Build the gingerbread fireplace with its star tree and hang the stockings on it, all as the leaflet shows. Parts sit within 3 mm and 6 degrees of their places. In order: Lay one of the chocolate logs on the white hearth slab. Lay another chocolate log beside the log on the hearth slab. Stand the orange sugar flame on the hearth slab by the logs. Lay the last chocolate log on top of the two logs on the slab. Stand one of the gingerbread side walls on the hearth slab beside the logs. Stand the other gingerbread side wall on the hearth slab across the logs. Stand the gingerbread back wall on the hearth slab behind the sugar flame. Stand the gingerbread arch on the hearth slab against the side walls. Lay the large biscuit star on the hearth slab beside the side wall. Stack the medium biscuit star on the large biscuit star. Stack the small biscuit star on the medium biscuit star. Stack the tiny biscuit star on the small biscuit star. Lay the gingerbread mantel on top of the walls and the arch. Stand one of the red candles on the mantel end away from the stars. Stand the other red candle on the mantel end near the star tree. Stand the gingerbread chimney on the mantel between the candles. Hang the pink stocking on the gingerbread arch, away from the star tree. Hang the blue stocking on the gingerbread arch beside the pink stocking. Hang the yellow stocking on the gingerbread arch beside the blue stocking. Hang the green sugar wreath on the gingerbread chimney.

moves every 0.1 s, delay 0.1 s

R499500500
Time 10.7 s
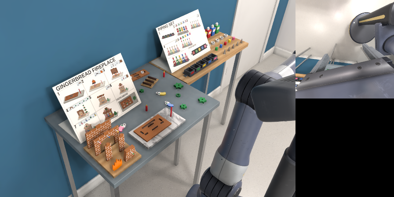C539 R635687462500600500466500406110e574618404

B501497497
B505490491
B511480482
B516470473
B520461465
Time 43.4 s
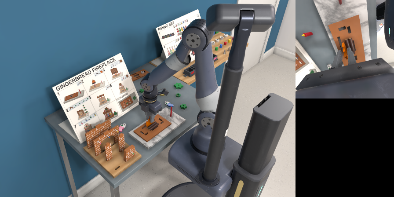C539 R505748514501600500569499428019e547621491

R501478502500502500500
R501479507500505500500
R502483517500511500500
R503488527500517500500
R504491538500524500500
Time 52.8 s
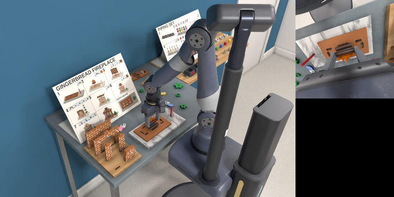C539 R508748510500600499427499431059e550620489

R502509502
R502511501500499499500
R501509500
hold
hold
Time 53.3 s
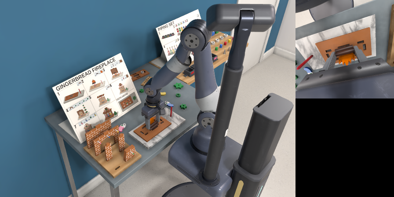C539 R508753510501600499428500430059e545621491

hold
R501500501500500500511
hold
hold
hold
hold
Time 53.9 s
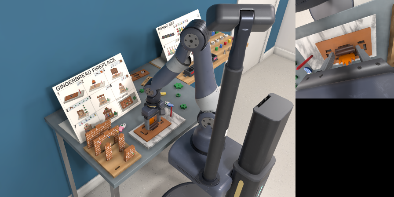C539 R508753510501600499428500430070e545621491

hold
R500491499500501501500
R499483498500503501500
R496483493500508500500
R491486489500514499500
R487486484500521500500
R484483479500526500460
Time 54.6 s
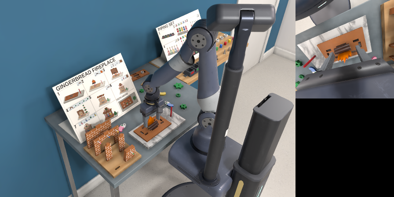C539 R505745506501600499418500443070e552619486

R483481476500529500460
R482481476500531500460
R481481475500531500467
R480480475500531500500
R481480474500532500500
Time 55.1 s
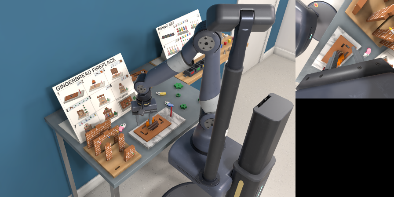C539 R496736495501600500401501488041e554618482

R480481475499533501500
R476484475499533501500
R471488475500533500500
R468494477500530500500
R468498481499526500500
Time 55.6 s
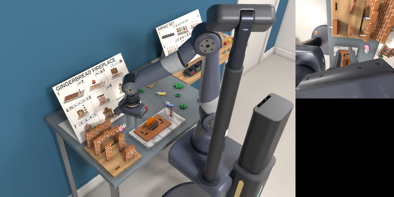C539 R483727481500600500412500547026e551619478

R475500486499519500500
R484500491500513500500
R493500496500507501500
hold
hold
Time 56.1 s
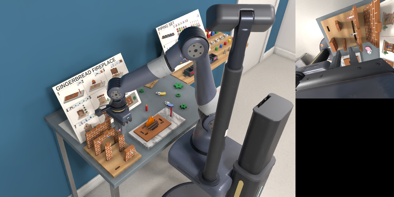C539 R471727474501600499431501573026e541621477

R501499501
hold
hold
R502508502
R502517502
R502523501501500500500
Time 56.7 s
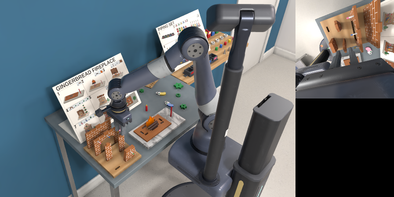C539 R471731474500600499431501573026e540622477

R502524501
R502521501
R501515501
R501507500
hold
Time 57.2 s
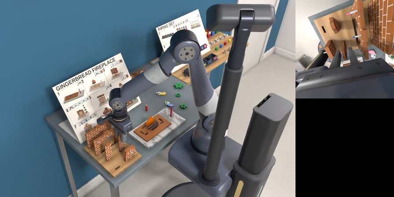C539 R471740474500600500431500573026e534624476

hold
R501499501500500500474
hold
hold
hold
hold
